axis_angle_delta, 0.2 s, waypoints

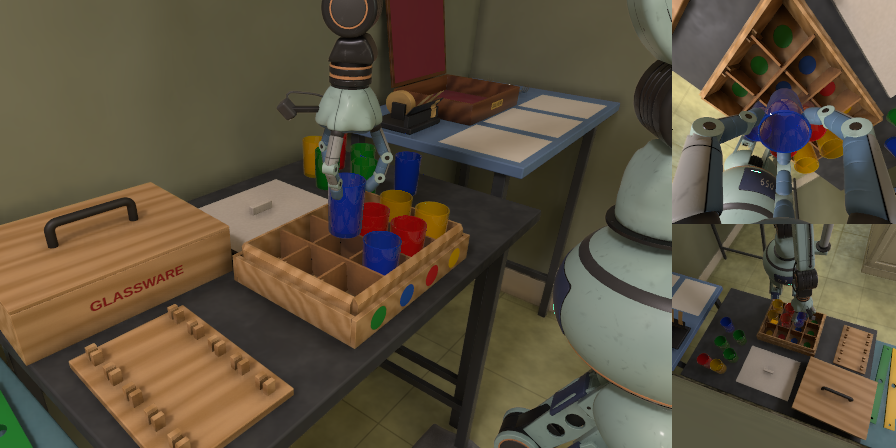R 403 109 174, 0 0 -100, 3 -100 0, 51, tips 0 -33 146, 29 17 146, -30 17 146. Base. Camera 91 768 482, 40 -79 -46, -89 -46 3

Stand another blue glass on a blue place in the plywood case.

position: -0.1 -0.1 -0.3; rotation: 0.75 -0.45 0.48 0.1; gripper: 3.6; thumb: 0.0 1.7 -0.6; index: -2.1 -1.3 -0.9; middle: 2.1 -1.4 -0.9
base: 0.0 0.0 0.0
